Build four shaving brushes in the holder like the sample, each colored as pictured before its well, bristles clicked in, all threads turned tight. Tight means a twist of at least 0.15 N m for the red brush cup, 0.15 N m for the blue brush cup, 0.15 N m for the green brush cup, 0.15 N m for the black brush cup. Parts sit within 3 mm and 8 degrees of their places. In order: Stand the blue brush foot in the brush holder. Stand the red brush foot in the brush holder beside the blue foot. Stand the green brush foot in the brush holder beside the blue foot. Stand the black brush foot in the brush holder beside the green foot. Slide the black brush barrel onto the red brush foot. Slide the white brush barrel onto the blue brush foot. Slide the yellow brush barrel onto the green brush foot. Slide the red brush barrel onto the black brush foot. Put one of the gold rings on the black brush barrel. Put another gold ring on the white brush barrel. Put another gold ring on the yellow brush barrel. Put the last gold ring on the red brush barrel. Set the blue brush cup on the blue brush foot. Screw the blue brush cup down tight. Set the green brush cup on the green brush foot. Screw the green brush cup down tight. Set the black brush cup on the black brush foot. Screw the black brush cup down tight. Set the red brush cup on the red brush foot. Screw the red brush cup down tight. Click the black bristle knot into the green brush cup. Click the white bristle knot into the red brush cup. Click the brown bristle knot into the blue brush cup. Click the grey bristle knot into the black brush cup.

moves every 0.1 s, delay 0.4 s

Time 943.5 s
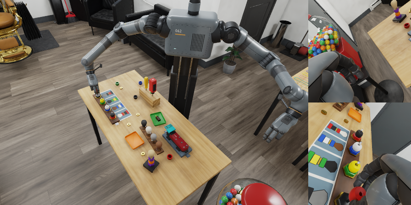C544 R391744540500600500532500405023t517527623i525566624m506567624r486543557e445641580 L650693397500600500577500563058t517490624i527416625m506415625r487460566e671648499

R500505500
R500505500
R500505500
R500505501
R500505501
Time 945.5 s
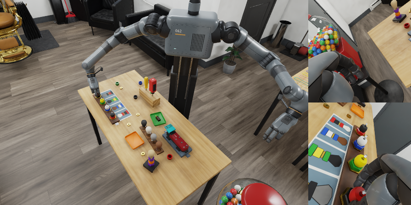C544 R391752540500600500532500405023t516527623i525565624m506567624r486543557e446647576 L650693397500600500577500563058t517490624i527416625m506415625r487460566e671648499

R500488500t500498500i500502500m500502500
R500476499501501499500t500498500i500503500m500502500
R500472500t500495500i501506500m500505500r500500501
R501475500t500490500i501511500m500510500r500499505
R501486500499500500500t501490500i501511500m500510500
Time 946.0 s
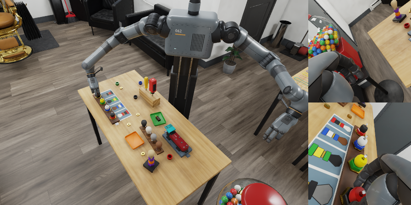C544 R391751540500600500533500406026t516525623i525567624m506568624r486543557e446647576 L650693397500600500577500563058t517490624i527416625m506415625r487460566e671648499

R500495499m500507500r500499505
Rr500499505
Rr500499504
Ri500501500r500499503
Rt500497501i501504501m500496499
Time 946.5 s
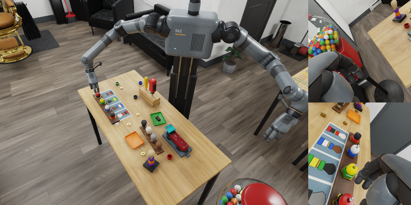C544 R391740540500600501532501405045t516516623i526577624m506578624r487542561e446638583 L650693397500600500577500563058t517490624i527416625m506415625r487460566e671648499

Rt500489501i501512502m500483489
Rt500481500i502519500m500469472
Rt500479498i502519498m500469459r500500501
Rt500484498m500483466
Rt500492498m500494479
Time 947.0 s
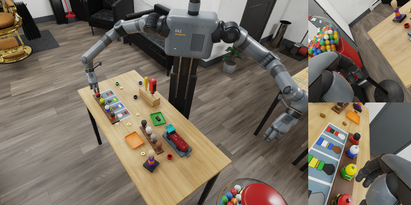C544 R391740540500600500532500405052t517512623i527582625m506580624r487541566e446638583 L650693397500600500577500563058t517490624i527416625m506415625r487460566e671648499

hold
Ri500501500m500499496
hold
hold
hold
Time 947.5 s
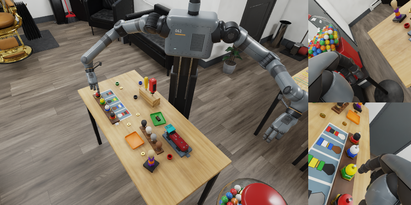C544 R391740540500600500532500405070t517488622i529604624m506545579r487540567e446638583 L650693397500600500577500563058t517490624i527416625m506415625r487460566e671648499

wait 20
R502500499t500503501
R512497494500497500500t500513502i499494501
R524494487500493500500t500516500i499489501e500484509
R538495480500490500500t500515496i499489501
R548499474500489500500t500512491i499488496
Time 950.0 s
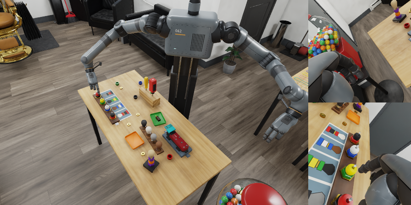C544 R391740540500600500532500405071t517487622i529605624m506544575r487540567e446638583 L650693397500600500577500563058t517490624i527416625m506415625r487460566e671648499

R552500471500488500500t500512486i499488491
R553500471500487499500t500511489i499488486e496486500
R553500472500487499500t500509493i499489488e493485496
R553500470500487500500t500502497i499491493e492489493
R553500471500487500500t500502499i500497498e490491489
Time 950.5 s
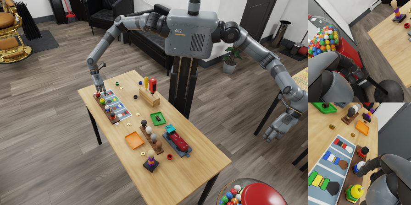C544 R406738532500600500544500410044t517507619i528591625m506544575r487540567e447631588 L650693397500600500577500563058t517490624i527416625m506415625r487460566e671648499

R553500471500487499500i500498499e487494483
R552501471500487499500t501503500i500498499m500500499r500500499e486497479
R552502470499487499500t500501500i500499500m500501500r500499500e486503475
R551507471499487499500t500502499i500497499m500500499r500500499e488511474
R549515473500488500500t500499500i500500501m500500501r500500501e493525476
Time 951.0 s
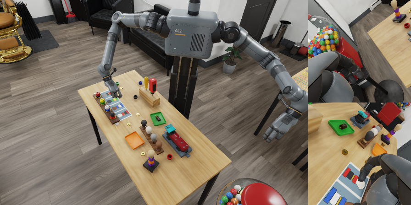C544 R432738517499600501563501422025t517518608i526574609m506544575r487540567e443624585 L650693397500600500577500563058t517490624i527416625m506415625r487460566e671648499

R541527476500488500500t500499500i500501500
R533537481499488499500i500501500
R522539489499489499500
R510533495500492500500r500500499
R503519499500496500500
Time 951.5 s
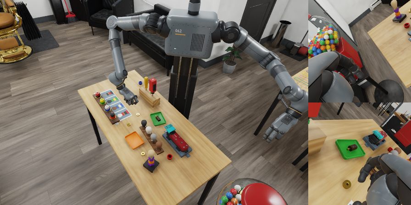C544 R463742500499600501581501442021t517520607i526572609m506544575r487540566e436629572 L650693397500600500577500563058t517490624i527416625m506415625r487460566e671648499

hold
R500500501
hold
hold
hold
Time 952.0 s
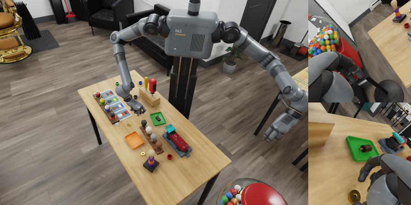C544 R473758494500600501590500456023t517519607i526573609m506544575r487540567e441649565 L650693397500600500577500563058t517490624i527416625m506415625r487460566e671648499

R499500500
hold
R499500500
hold
hold
hold
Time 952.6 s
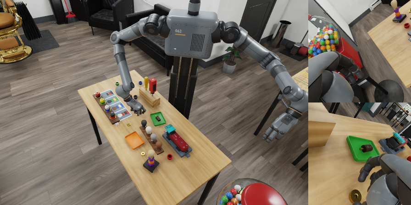C544 R473759494500600500590500456023t517519607i526573609m506544575r487540566e441649565 L650693397500600500577500563058t517490624i527416625m506415625r487460566e672648499

R500501500
R500503499
R500505498
R500505497
R501505497
R501505498
R500504500
R499504500
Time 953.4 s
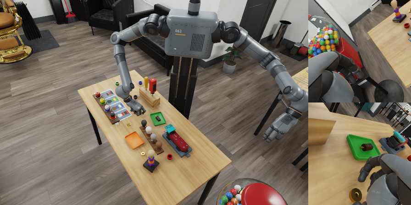C544 R473760494500600500590500456023t517519607i526573609m506544575r487540566e442650564 L650693397500600500577500563058t517490624i527416625m506415625r487460566e671648499

R500504500
R500504500
R500505500
R500505500
R500504500
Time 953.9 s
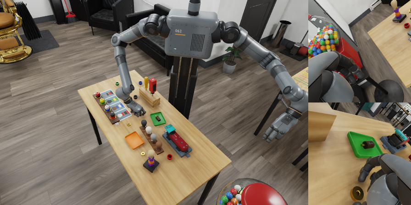C544 R473762493500600500590500456023t517519607i526573609m506544575r487540566e443652563 L650693397500600500577500563058t517490624i527416625m506415625r487460566e671648499

R500500500
hold
hold
hold
hold
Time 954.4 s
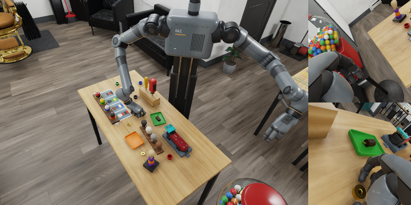C544 R473765493500600500590500456023t517519607i526573608m506544575r487540566e444654563 L650693397500600500577500563058t517490624i527416625m506415625r487460566e671648499

Ri500500501
Rt500503500i500498500
Rt500505500i500495500
hold
Ri500495500
R500501501t500502500i500495500
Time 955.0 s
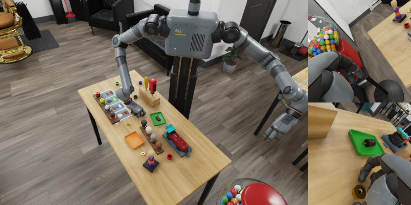C544 R473764493500600500590500456023t517519607i526573609m506544575r487540566e443654563 L650693397500600500577500563058t517490624i527416625m506415625r487460566e671648499

Ri500495500
Rt500502500i500495500
Rt500503500i500496500
Rt500504500i500496500
Rt500501500i500499500m500500499
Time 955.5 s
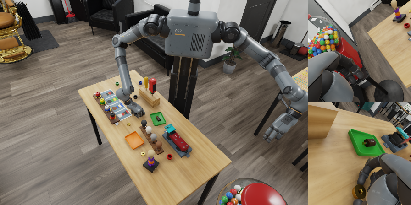C544 R473765493500600500590500456014t517524607i526565609m506544575r487540566e443654563 L650693397500600500577500563058t517490624i527416625m506415625r487460566e671648499

Rt500502500i500498499m500500497r500500498
Rt501502499i500497498r500500497
Rt501504499i500496498m500500497r500500497
Rm500500497r500500497
Rm500500497r500500497
hold
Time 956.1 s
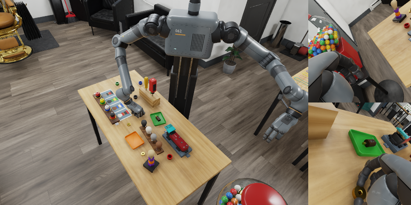C544 R473765493500600500590500456010t517527607i525562609m506544574r487540566e443653563 L650693397500600500577500563058t517490624i527416625m506415625r487460566e671648499

Rm500500497r500500497
R499499499
R494489498499497501500
R486478497499493501500t500502499m500500497r500501499
R470473494500489500500
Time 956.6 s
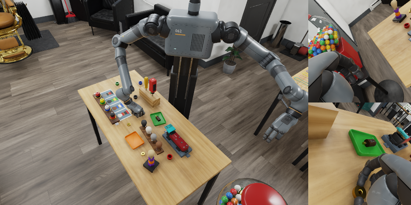C544 R473765493500600500590500456009t517528607i525562609m506544570r487540561e443653563 L650693397500600500577500563058t517490624i527416625m506415625r487460566e671648499

R455473489500485500500
R447474487500482500500
R445475487500481500500
R445477487500482500500
R448480488501483500500
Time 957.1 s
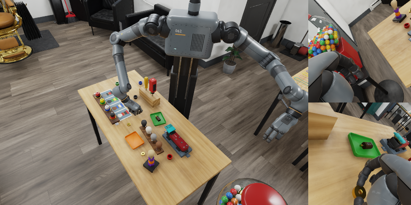C544 R466757492499600500594501465009t517528607i525562609m506544566r487541559e440648562 L650693397500600500577500563058t517490624i527416625m506415625r487460566e671648499

R458489490501486500500
R471498493500490500500
R485502496
R495501499501498501500
hold
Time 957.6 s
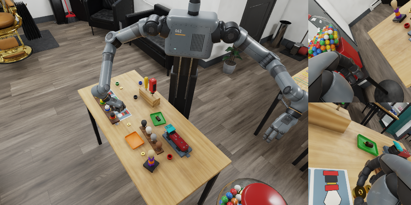C544 R437744485499600499600501497009t517528607i525562609m506544565r487541559e435645550 L650693397500600500577500563058t517490624i527416625m506415625r487460566e671648499

hold
hold
hold
R500501500
hold
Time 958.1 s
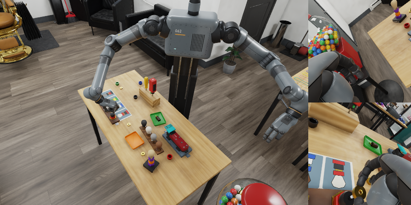C544 R429744483500600500600500507009t517528607i525562609m506544565r487541559e436647544 L650693397500600500577500563058t517490624i527416625m506415625r487460566e672648499

R501500500
hold
hold
hold
R500501500
R499502501500500499500
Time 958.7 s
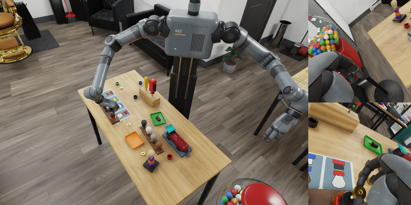C544 R430744483499600500600501507009t517528607i525562609m506544565r487541559e436647544 L650693397500600500577500563058t517490624i527416625m506415625r487460566e671648499

R499504501
R499504500
R499504500
R499505500
R500505500
R500504500
R500504500
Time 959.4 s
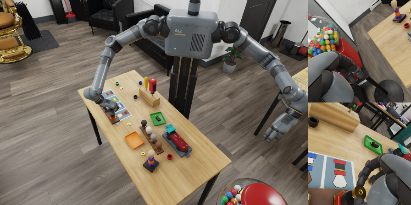C544 R429745483500600500600500507009t517528607i525562609m506544565r487541559e436648543 L650693397500600500577500563058t517490624i527416625m506415625r487460566e671648499

R500505500
R500505500
R501504500
R500504500
R500504501
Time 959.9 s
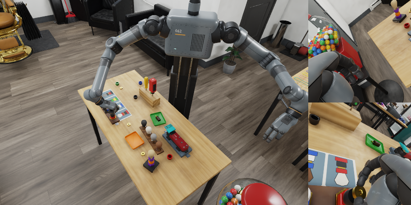C544 R429748483500600500600500507009t517528607i525562609m506544565r487541559e437650542 L650693397500600500577500563058t517490624i527416625m506415625r487460566e671648499

R500504500
R500505500
hold
R500499500
hold
